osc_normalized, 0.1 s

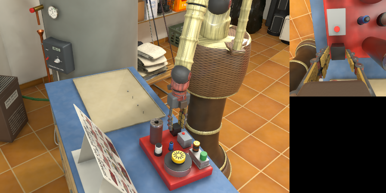R 355 486 97, -1 0 -100, 96 29 -1, 47. Base. Camera 685 1513 997, -14 -81 -57, -99 15 2

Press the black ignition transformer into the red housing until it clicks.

[-0.004, 0.000, 0.098, 0.000, 0.000, 0.000, 0.29, 0.000, 0.000, 0.000]
